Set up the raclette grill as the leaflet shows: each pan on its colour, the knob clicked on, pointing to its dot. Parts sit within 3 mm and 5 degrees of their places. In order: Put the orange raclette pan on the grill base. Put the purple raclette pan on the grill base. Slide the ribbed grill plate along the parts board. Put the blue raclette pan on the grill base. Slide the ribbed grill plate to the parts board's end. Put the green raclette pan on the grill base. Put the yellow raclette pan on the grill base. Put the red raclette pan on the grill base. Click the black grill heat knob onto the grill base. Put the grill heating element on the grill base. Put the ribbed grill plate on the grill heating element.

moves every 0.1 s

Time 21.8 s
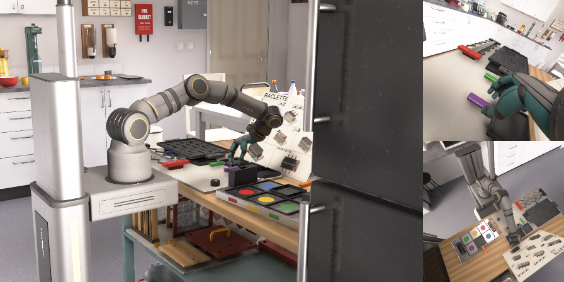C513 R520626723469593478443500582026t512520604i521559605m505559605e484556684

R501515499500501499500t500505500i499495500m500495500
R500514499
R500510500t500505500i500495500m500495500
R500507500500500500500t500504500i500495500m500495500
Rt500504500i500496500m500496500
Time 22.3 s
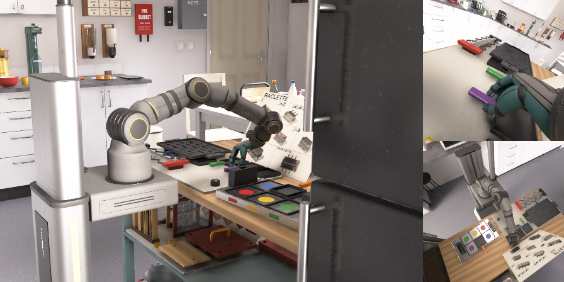C513 R520631723469593479444500583015t513525605i520552606m505552606e485559685

Rt500503499i500498499m500498499
Rt501515495i499493498m500494497
Rt503525489i498488495m499489494
Rt503525489i498488495m499488494
Rt503525489i498487495m499487494
R500499500
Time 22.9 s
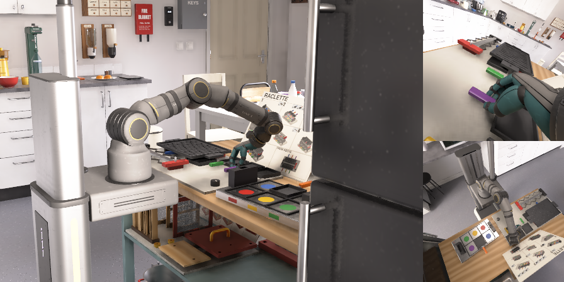C513 R520631723469593479444500583010t513528604i520551605m505551605e485559685

R500493500
R500485499t503523490i497488496m499488495
R500471499t502521491i497489496m499489495
R501458499500501500500t502519492i498490496m499490495
R503453498500504500500t502518494m500491496
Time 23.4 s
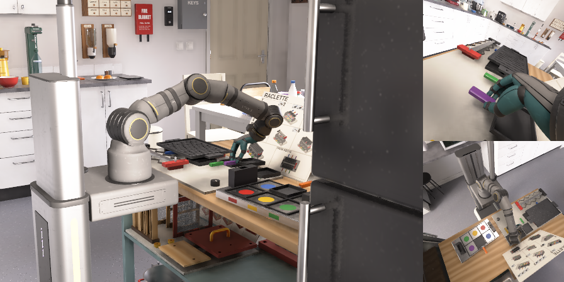C513 R520623723469593479444500583011t513528604i519551605m505551605e484555684

R504455496500507500500t502517494i499491497
R504467496500507500500
R503479497500506500500t502517494m500492496
R502490498t502516494i499492497
hold
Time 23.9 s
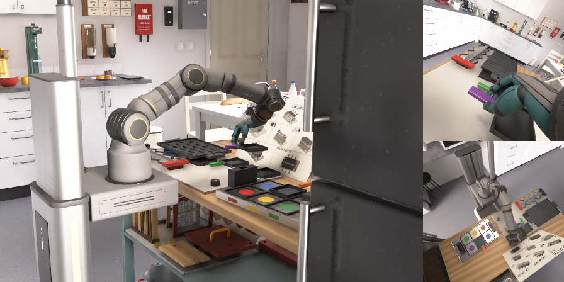C513 R522610722468593481451501587011t513527604i520551605m506551605e482548681

hold
Rt502517494
hold
Rt502518493i498491497m499491496
R502499499500502500500e499501502
R504499498500506500500e499499501
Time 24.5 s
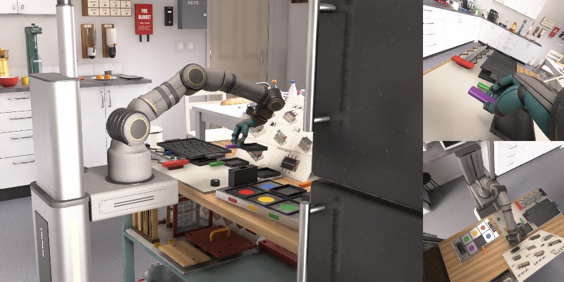C513 R522610722468593481452501588011t513528604i520551605m506551605e482548681

R509499495501513500500e499494497
R514499491501521500500e498489493
R519499487501527500500
R523499485501531500500
R526500483501533500500
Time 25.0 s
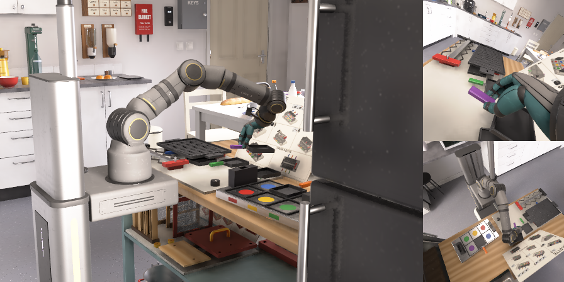C513 R528610719463593493480500598011t513528604i520551605m506551605e481544678

R528500481501534500500
R528499480501534500500
R529499478501534499500
R530499476501534499500
R531499475501534499500e494489494
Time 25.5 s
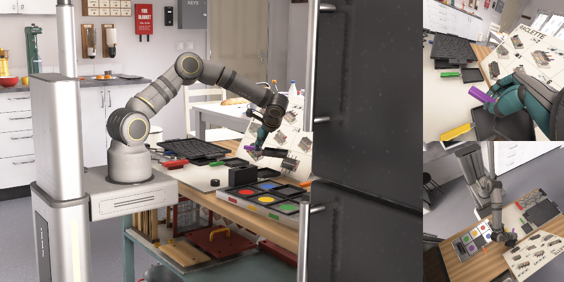C513 R540610712465593512530498596011t513528604i520551605m506551605e480538673

R531499473501534499500e495491495
R531500471501534499500
R531500468500534499500
R531500466500534499500
R530499464500534499500
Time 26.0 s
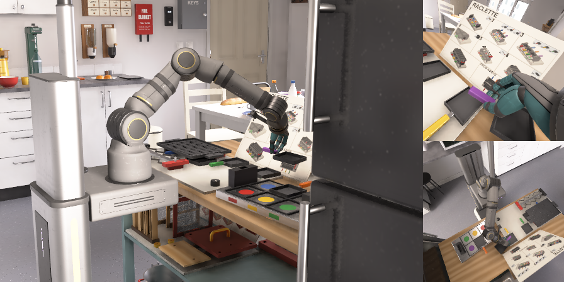C513 R554610700476593529572497569011t513528604i520551605m506551605e478534670

R530499463500534498500
R529499461500534498500
R528500460500534498500e497498501
R526500458500534499500
R525500457499534499500
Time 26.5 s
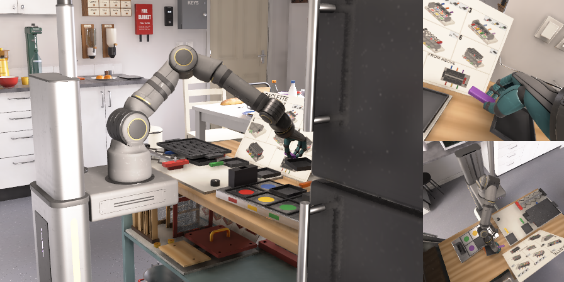C513 R567610684494593537596495526011t513528604i520551605m506551605e477533669

R523499455499534499500
R522500454499534498500
R520500454499534498500
R519500453499534499500
R517500453499533499500e506514514
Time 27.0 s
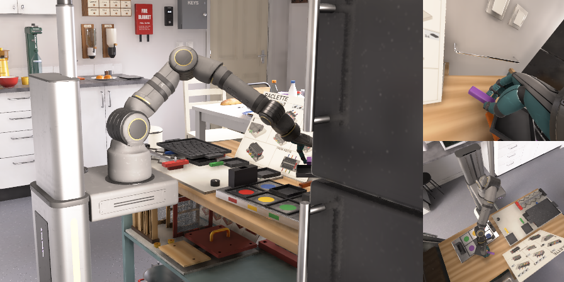C513 R578610665514593534597494476011t513528604i520551605m506551605e478534671

R515500451499533499500
R513503453498533499500
R511508454498532499500
R508515461498528499500
R506522469498522499500
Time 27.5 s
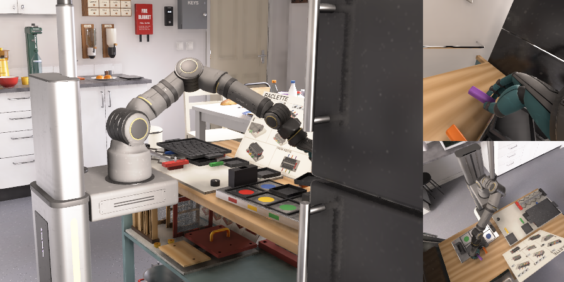C513 R584613645528593523575493435011t513528604i520551605m506551605e482545678

R503523479499516499500
R502518487
R500510493499505500500
hold
hold
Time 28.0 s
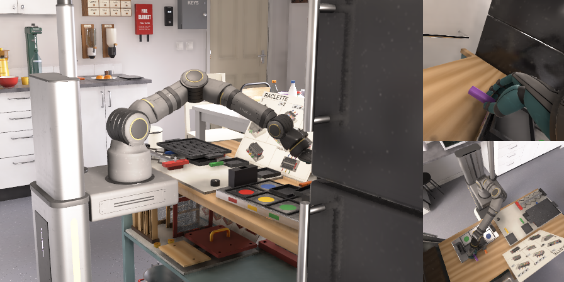C513 R585619638532593517565492424011t513528604i520551605m506551605e485553681

R500500500
hold
hold
R500501500500500499500
R500503500
R500506499499500499500
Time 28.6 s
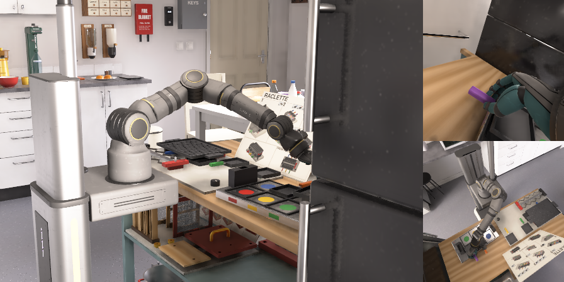C513 R585620639533593517565491424011t513528604i520551605m506551605e485553681

R500508499499500499500
R499508499
R499507500500502500500
R498504500500504500500
R497502501501507501500
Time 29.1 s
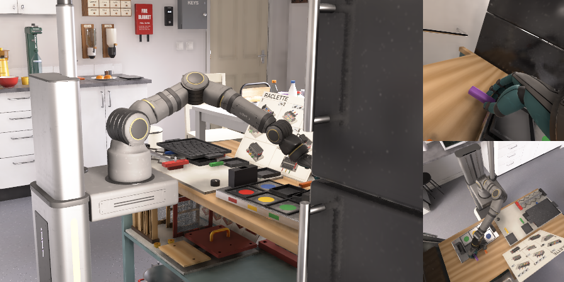C513 R585623638534593516562490423011t513528604i520551605m506551605e485554682

R498502501501508502500
R498503500501508504500
R500504499502505505500
R501505499503503506500t502513496i499493498m499492497
R502504498503501505500t501505499i500498500m500497499
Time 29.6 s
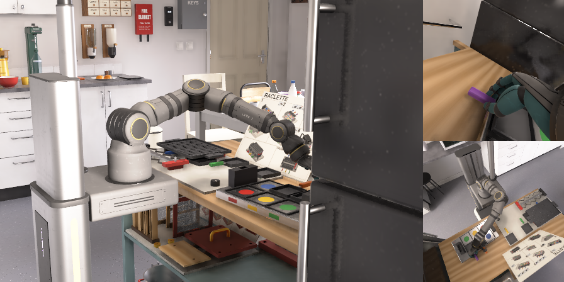C513 R584625638529594516556496417011t512528604i520551605m505552606e486560685

R501503499502499504500t501499500i500501500m500500499
Rt501499500i500501500m500501500
Rt500498500i500502500m500502500
R500500500t500498500i500503500m500502500
Rt500495500i500506500m500506500
